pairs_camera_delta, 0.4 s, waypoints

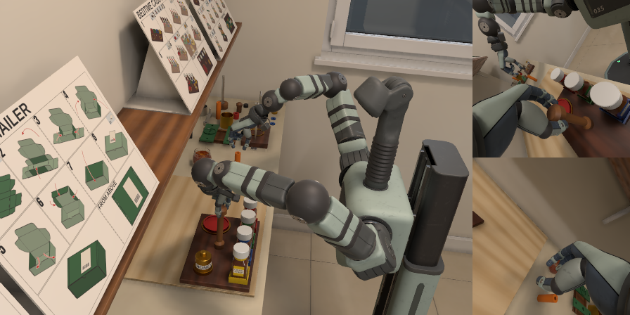R 9 -38 1642, -6 86 50, -97 -17 19, 14, tips 13 21 104, 13 58 105, 5 37 62, -8 34 55. L -41 145 1364, -7 86 51, -35 46 -81, 30, tips 14 -17 104, 20 -59 106, 5 -60 105, -9 -36 47. Base. Camera 977, 6 -86 -51

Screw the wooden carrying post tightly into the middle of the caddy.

R: position x=+0 y=+0 z=+0 thumb thumb_x=+0 thumb_y=+0 thumb_z=+0 index index_x=+0 index_y=-1 index_z=+0 middle middle_x=+0 middle_y=-1 middle_z=+0 ring ring_x=+0 ring_y=+0 ring_z=+0 | L: position x=-1 y=-1 z=+1 rotation rx=+0.8 ry=-12.5 rz=-7.4 grip=+12 thumb thumb_x=-1 thumb_y=+7 thumb_z=+0 index index_x=+0 index_y=-8 index_z=+0 middle middle_x=+0 middle_y=-8 middle_z=+0 ring ring_x=+0 ring_y=+1 ring_z=+2 | base forward=+0 left=+0 turn_left=+0.0
